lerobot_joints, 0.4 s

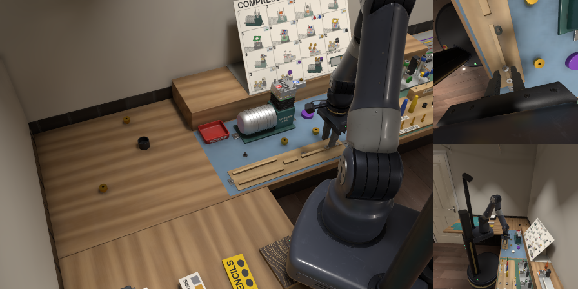R joints 67 41 112 0 27 -118, 196 -317 45, 1 0 -100, 77 -63 1, 25. Torso joints 580. Base. Camera 79 685 964, 32 -63 -71, -89 -46 1
{"j1.pos": 66.9, "j2.pos": 40.8, "j3.pos": 111.8, "j4.pos": 0.5, "j5.pos": 27.2, "j6.pos": -118.1, "grip.pos": 23, "t1.pos": 580.5, "forward.pos": 0.0, "left.pos": 0.0, "turn_left.pos": 0.0}

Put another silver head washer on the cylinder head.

{"j1.pos": 66.8, "j2.pos": 43.7, "j3.pos": 111.7, "j4.pos": 0.5, "j5.pos": 24.4, "j6.pos": -118.0, "grip.pos": 23, "t1.pos": 580.5, "forward.pos": -0.1, "left.pos": -0.1, "turn_left.pos": 0.0}
